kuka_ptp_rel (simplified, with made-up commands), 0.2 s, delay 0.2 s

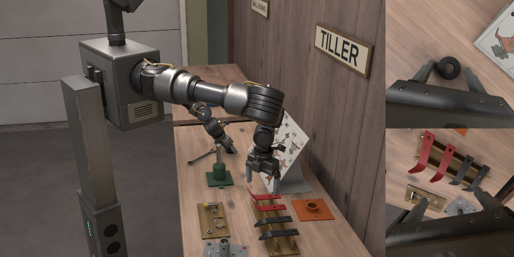R joints 94 72 -124 117 -62 -12 -58, 360 -470 1019, 0 0 -100, 17 -99 0, 110. L joints 55 4 -99 46 -24 -37 -65, 660 90 838, 57 2 -82, 3 -100 0, 74. Torso joints 941. Base. Camera -485 -1333 1808, 49 77 -42, 83 -55 -4

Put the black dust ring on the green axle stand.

L: PTP_REL {A1 -0.02, A2 0.09, A3 -0.03, A4 0.17, A5 0.04, A6 -0.05, A7 0.03}
L: GRIP(48.0)
